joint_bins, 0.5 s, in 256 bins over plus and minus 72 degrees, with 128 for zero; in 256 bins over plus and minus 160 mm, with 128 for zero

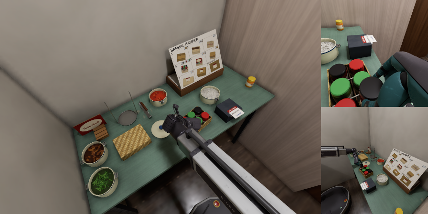R joints 14 79 66 -47 -84 148, 557 -287 126, 34 -41 -84, -80 -60 -3, 23, tips 14 16 122, 15 75 123, 7 33 70, -8 29 64, -17 31 56. Torso joints 699. Base. Camera 320 120 847, 49 -40 -77, -72 -68 -11

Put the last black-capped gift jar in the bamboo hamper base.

128 121 135 127 133 133 21 128 128 128 128 128 128 128 128 128 128 128 128 128 128 128 128 128 128 128
